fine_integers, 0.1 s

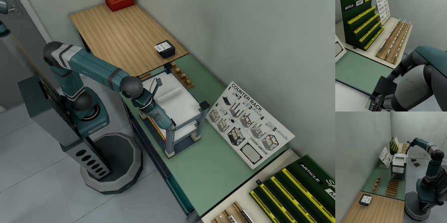R 322 -464 1211, 41 4 -91, -8 -99 -8, 20, tips 15 22 124, 15 68 125, 7 45 63. Base. Camera 89 -775 1908, 31 44 -84, 82 -58 0
32199,-46374,121126,-30103,1483,-6347,1976,1518,2167,12409,1460,6781,12524,685,4505,6257,0,0,0

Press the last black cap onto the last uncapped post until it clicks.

32234,-46152,120720,-30086,1465,-6366,459,1547,3047,12236,1564,5950,12328,688,4435,6273,-2,0,3
